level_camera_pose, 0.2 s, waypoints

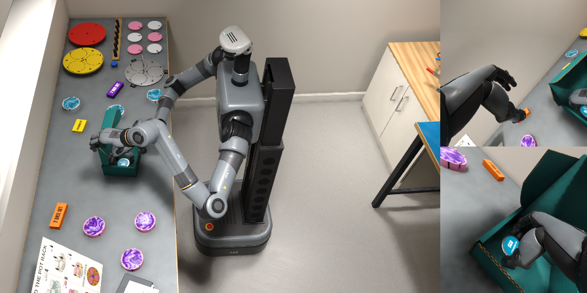R -358 1525 1083, 0 100 0, -98 0 -21, 54, tips 17 9 124, 26 78 125, 6 80 125, -15 72 121. L -345 1206 925, -31 95 8, 92 32 -24, 59, tips 17 -9 124, 27 -84 124, 6 -84 124, -16 -85 121. Base. Camera 2408, 4 79 62, 100 -5 0
R411881521500600500402500479054t500500500i500500500m500500500r500500500 L414801481469595508592532476059t500500500i500500500m500500500r500500500 B500500500

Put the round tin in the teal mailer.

R411874521500600500402500479064t500497500i501507500m500507500r499511500
